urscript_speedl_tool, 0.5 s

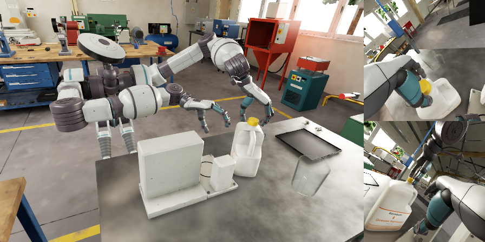R 177 467 790, 52 79 -34, 66 -62 -42, 100, tips 21 -2 153, 30 118 155, 6 119 154. L 337 426 785, -1 100 0, -95 -1 30, 62, tips 22 -17 153, 30 -99 154, 5 -99 155. Camera 699, 2 49 87, 100 -4 0

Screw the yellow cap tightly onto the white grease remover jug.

speedl(in_tool([0.000, 0.000, 0.000, 0.00, 0.00, 0.00]), a=5) # right
rq_move(41) # right
set_thumb([0.000, 0.000, 0.000]) # right
set_index([0.000, 0.000, 0.000]) # right
set_middle([0.000, 0.000, 0.000]) # right
speedl(in_tool([-0.003, -0.006, -0.004, 0.00, 0.00, -1.31]), a=5) # left
rq_move(122) # left
set_thumb([0.000, 0.000, 0.000]) # left
set_index([0.000, 0.000, 0.000]) # left
set_middle([0.000, 0.000, 0.000]) # left
